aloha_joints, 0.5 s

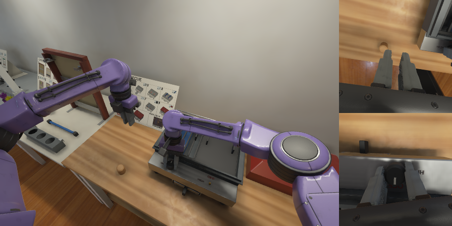R joints 99 -2 70 71 -30 -96 96, 440 82 883, -28 -1 -96, 1 100 -1, 33. L joints 111 57 82 99 -35 -121 -109, 505 273 1037, -1 -1 -100, -22 -98 1, 16. Torso joints 718. Base. Camera 132 19 1443, 74 16 -65, 22 -98 0
[1.935, 0.997, 1.430, 1.726, -0.615, -2.107, -1.906, 0.17, 1.731, -0.034, 1.213, 1.244, -0.523, -1.681, 1.669, 0.35, 0.718, 0.000, 0.000, 0.000]

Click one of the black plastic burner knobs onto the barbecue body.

[1.930, 0.994, 1.430, 1.719, -0.618, -2.104, -1.912, 0.17, 1.701, -0.041, 1.203, 1.234, -0.554, -1.657, 1.656, 0.00, 0.718, 0.000, 0.000, 0.000]
